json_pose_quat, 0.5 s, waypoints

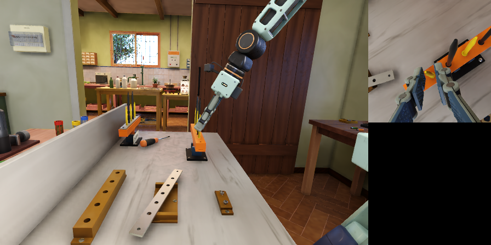R 491 -221 144, 47 -8 -88, -17 -99 0, 19. Base. Camera 457 424 293, 14 -97 -22, -99 -15 3
{"arm": {"position": [0.491, -0.221, 0.144], "rotation": [0.022, 0.966, -0.082, 0.245], "gripper": 0.019}, "base": [0.000, 0.000, 0.000]}

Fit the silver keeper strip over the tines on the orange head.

{"arm": {"position": [0.461, -0.174, 0.178], "rotation": [0.045, 0.977, 0.036, 0.204], "gripper": 0.048}}
